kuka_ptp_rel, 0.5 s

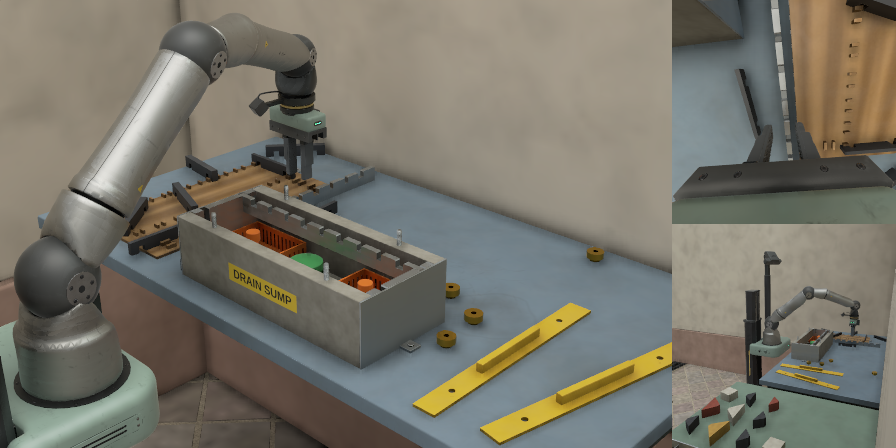R joints -5 44 19 69 -14 70 25, 648 173 77, -1 0 -100, 1 100 0, 32. Torso joints 396. Base. Camera -529 -1147 777, 63 65 -42, 71 -70 -2

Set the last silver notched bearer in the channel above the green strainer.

PTP_REL {A1 -0.18, A2 1.04, A3 -0.16, A4 0.36, A5 -0.26, A6 -1.48, A7 -0.25}
